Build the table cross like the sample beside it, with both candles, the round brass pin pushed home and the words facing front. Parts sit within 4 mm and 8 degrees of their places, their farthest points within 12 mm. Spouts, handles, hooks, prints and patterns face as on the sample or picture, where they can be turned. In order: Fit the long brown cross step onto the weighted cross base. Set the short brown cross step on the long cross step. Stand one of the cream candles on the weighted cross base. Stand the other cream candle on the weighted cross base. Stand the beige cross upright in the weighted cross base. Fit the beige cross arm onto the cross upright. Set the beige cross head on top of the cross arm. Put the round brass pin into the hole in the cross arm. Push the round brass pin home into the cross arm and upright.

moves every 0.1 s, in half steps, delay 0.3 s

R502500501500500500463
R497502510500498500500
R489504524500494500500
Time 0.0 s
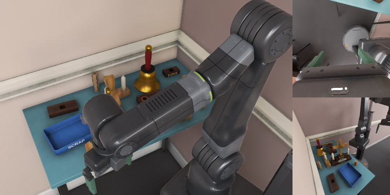C543 R479665355500600500570500572110e559570382

R477512550500488500500
R464522573500482500500
R458530591500478500500
R454534596500476500500
R454536599502474501500
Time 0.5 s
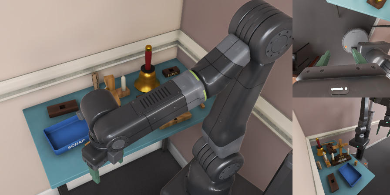C543 R475667362500600500565500576073e557570381

R452536599502474501500
R453536597502476501500
R454536599502476501500
R454536599502474501500
R454536599500474500500
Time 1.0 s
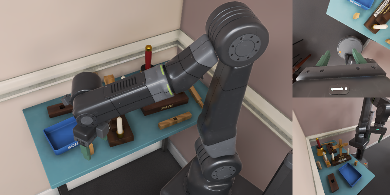C543 R463676387500600500546500589073e544571379

R453536597502476501500
R453536597502476501500
R454534596502474501500
R454536596502474501500
R456536597502476501500
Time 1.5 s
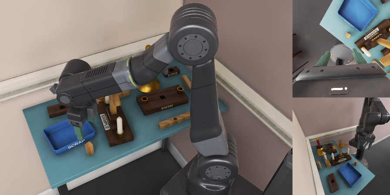C543 R450686412500600499525500597073e524575385

R456536597502476501500
R456534597502476501500
R455534594502476501500
R455534594502476501500
R455536594500474500500
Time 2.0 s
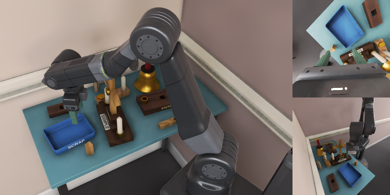C543 R438696438500600499502501600073e505584397

R457538593500474500500
R458544591502476501500
R460550588502476501500
R462558582502476501500
R470562565502478501500
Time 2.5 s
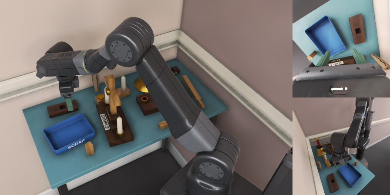C543 R426706463501600499479501598073e490599413

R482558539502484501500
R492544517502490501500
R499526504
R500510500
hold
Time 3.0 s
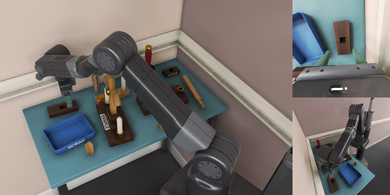C543 R418721480501600500462501592073e479617426

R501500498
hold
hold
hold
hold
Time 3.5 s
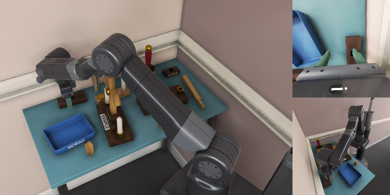C543 R417724480500600500461500592073e478620426

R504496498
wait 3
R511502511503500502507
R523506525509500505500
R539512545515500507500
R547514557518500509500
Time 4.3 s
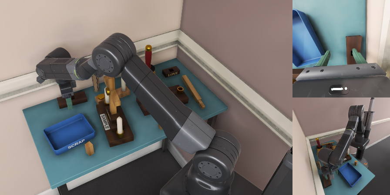C543 R418724480500600500461500592073e478619426

R544514551517500508500
R530510536514500505500
R514504518
hold
hold
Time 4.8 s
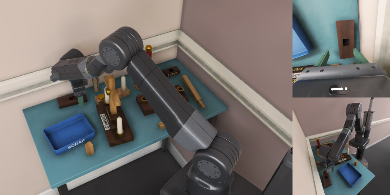C543 R427728492494599513461485591080e483616430

hold
R500506503
R498516506500502500500
R498520506
R500520503
R505514494496500499500
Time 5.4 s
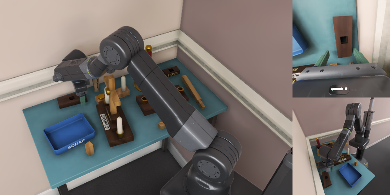C543 R428729494493599515461483591080e483616431

R508508486490500497475
R510504480485500493500
R510504477482500491500
R509504479485500493500
R509502485488500496500
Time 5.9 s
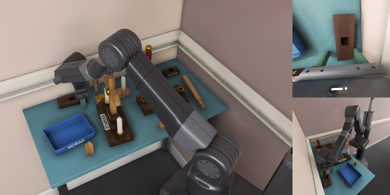C543 R428733493495599510462489592080e482619432

R507502490
hold
R502502497498500499500
R501502498498500499490
hold
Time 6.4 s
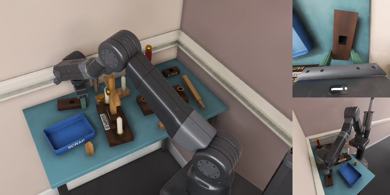C543 R430734489500600500462499592058e481621434

hold
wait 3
R501486498
R501466498502500501500
R507430500504504505500
R518406499504508508500
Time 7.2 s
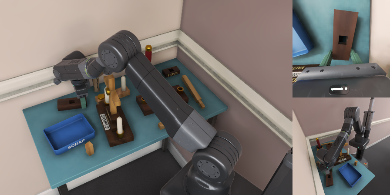C543 R430734489500600500462500592057e481621434

R532394502505512509500
R542398502505516509500
R552402502505520509500
R559406502504524508500
R566408503504528508500
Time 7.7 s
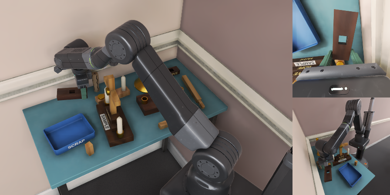C543 R432719489496600502465497594057e489608429

R569412502504530511500
R572416502504534511500
R572418502504536511500
R569422502503536512500
R564426502503534512500
